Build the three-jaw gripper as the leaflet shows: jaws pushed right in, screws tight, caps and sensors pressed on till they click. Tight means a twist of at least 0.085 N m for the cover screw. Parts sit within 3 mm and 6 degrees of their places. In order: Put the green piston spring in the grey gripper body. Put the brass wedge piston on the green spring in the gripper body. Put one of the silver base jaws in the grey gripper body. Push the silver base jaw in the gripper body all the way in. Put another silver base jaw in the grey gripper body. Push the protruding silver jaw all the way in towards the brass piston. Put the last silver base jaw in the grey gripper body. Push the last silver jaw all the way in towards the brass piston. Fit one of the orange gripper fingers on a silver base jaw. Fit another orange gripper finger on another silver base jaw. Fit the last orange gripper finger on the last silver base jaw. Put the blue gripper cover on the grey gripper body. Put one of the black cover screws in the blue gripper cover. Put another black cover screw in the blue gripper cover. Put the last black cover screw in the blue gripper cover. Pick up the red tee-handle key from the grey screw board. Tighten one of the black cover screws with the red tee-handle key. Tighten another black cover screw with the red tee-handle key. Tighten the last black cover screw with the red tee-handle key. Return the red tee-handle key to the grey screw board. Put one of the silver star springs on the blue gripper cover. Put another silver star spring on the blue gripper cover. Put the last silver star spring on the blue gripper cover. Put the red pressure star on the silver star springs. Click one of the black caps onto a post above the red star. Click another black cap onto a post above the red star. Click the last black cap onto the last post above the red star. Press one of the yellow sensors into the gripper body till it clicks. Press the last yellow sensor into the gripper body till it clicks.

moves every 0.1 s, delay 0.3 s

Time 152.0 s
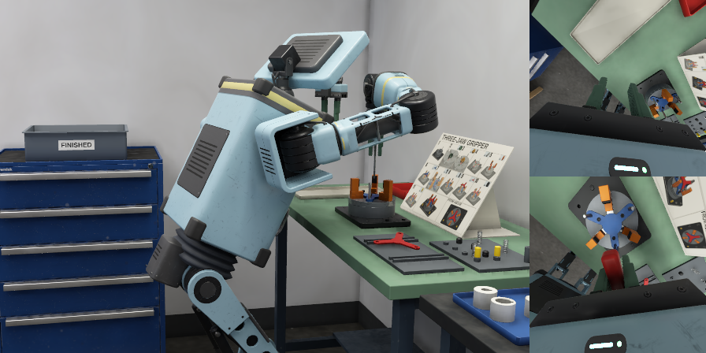C510 R586571760500600499599500489017e602530686 L562549843500600500577500436038e494527862

R500508500
R500505499
hold
R500500500
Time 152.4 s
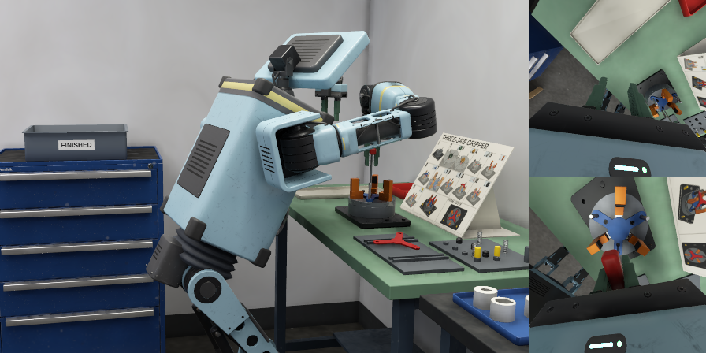C510 R585579761499600499600501496017e603534687 L562549843500600500577500436038e494527862

hold
hold
R500500500
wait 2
R500503500
R500505499
R500506499
R500505500
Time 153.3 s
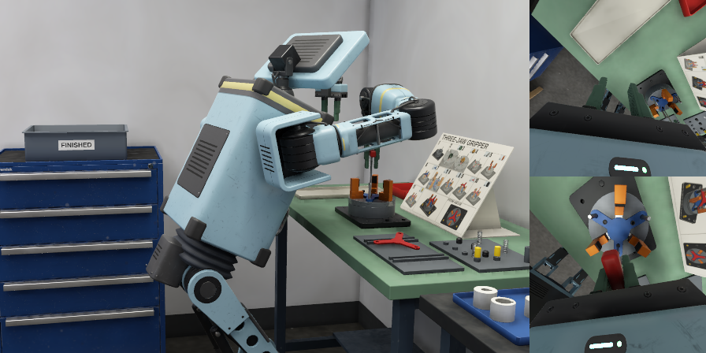C510 R585580761500600499600500496017e603534687 L562549843500600500577500436038e494527862

R500505500
R500505500
hold
hold
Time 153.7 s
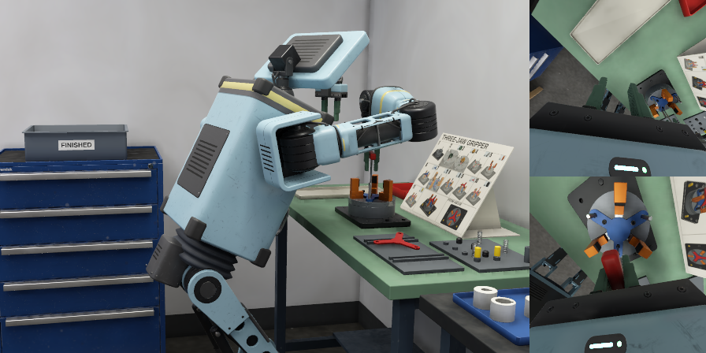C510 R585582761500600499600500496017e603536687 L562549843500600500577500436038e494527862

R500501500
hold
R500501500501504500500
R500501500501523500500
R500501501500544500500
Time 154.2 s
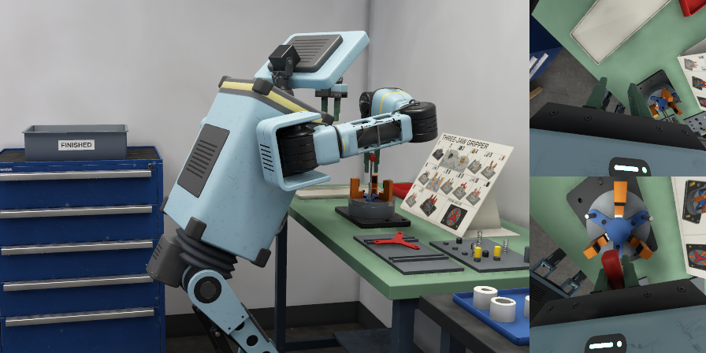C510 R585583761500600499600500496017e604536687 L562549843500600500577500436038e494527862

R500501501500554500500e499492499
R500501501500556500500
R500501500501557500500e498490498
R500501500501556500500
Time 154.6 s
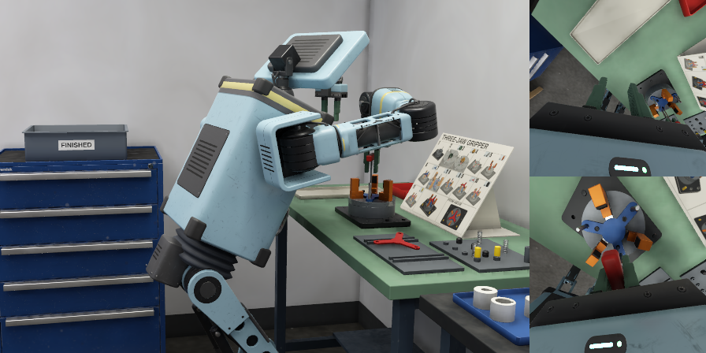C510 R585583761500600499589500454017e603535686 L562549843500600500577500436038e494527862

R500501500501556500500
R500501500500556501500e497490500
R500501500500556501500
R500501500500556500500
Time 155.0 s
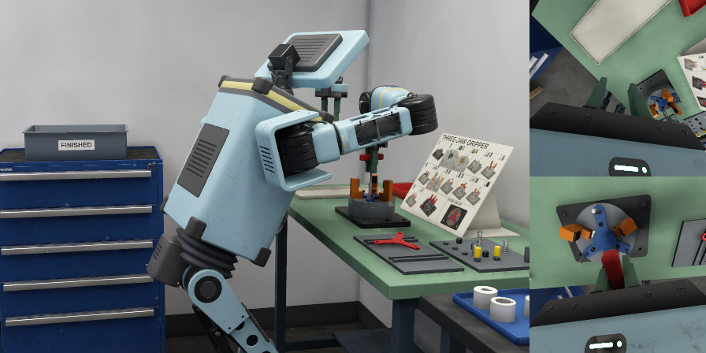C510 R585583761500600500515500401017e602531686 L562549843500600500577500436038e494527862

R500501500501556500500e496487498
R500501501501556500500
R500501501500555500500
R499501501500555500500
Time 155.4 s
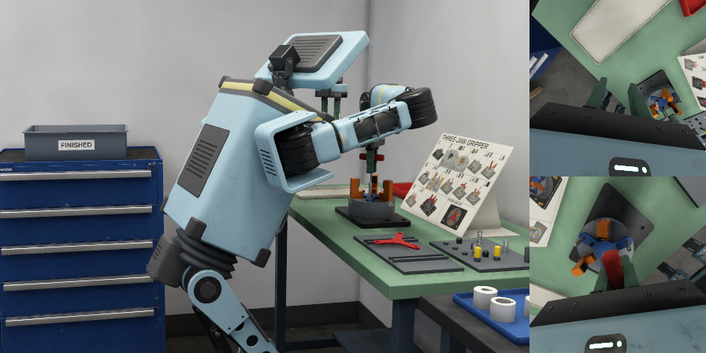C510 R585583761500600500444499417017e601527685 L562549843500600500577500436038e494527862

R499501501501556500500
R499501500501556500500e494486499
R500501500501556500500
R500501501500556500500
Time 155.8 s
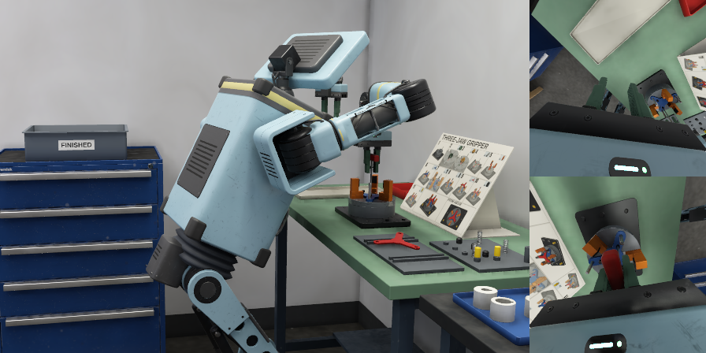C510 R585584761500600500400500497017e599521685 L562549843500600500577500436038e494527862

R500501501500555500500e492486503
R500500501500556500500
R500500500501556500500e490483501
R500500500501556500500
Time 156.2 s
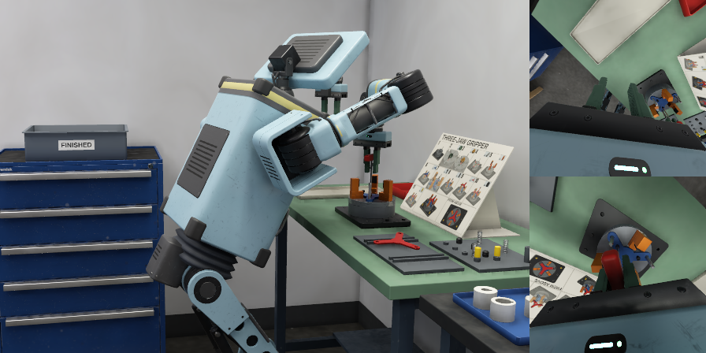C510 R585584761500600499423500564017e597516686 L562549843500600500577500436038e494527862

R499500501501556500500
R499500501500556501500e487483505
R499500501500555501500
R500500501501552500500
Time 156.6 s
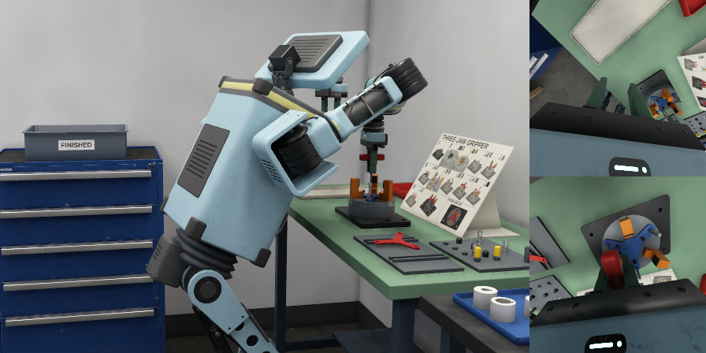C510 R585584761500600500497500600017e593509686 L562549843500600500577500436038e494527862

R500500500501533500500
hold
hold
hold
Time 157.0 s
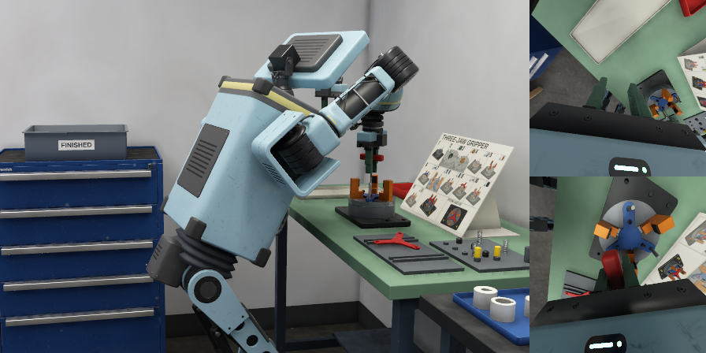C510 R585584761500600500570500572017e586501689 L562549843500600500577500436038e494527862

R500495501500497500500
R500491501500494500500e504504497
R500492501500489500500e509510496
R501497500500483500500e510512497
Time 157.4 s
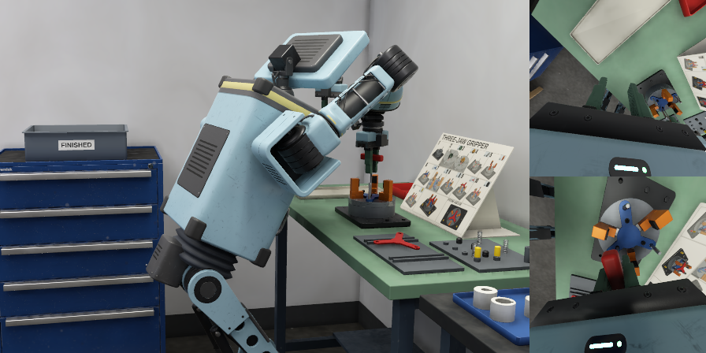C510 R585583761500600500569500572017e586501688 L562549843500600500577500436038e494527862

R501499500500468500500
R500500500500454500500
R499500500500447500500
R499500500500446499500
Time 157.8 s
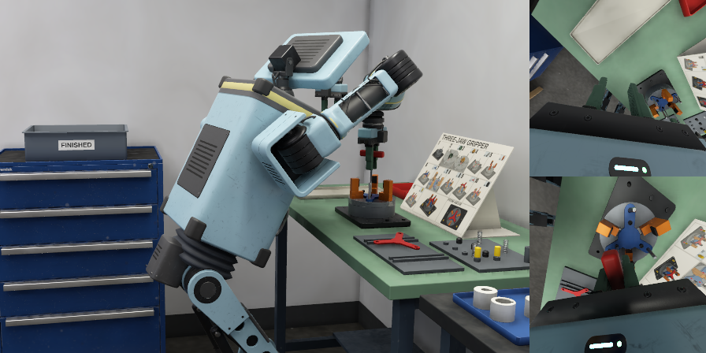C510 R585581761500600500553500585017e589504687 L562549843500600500577500436038e494527862

R499500500500446499500e508513499
R499500500499446500500
R500500499499446500500
R500500499500446500500
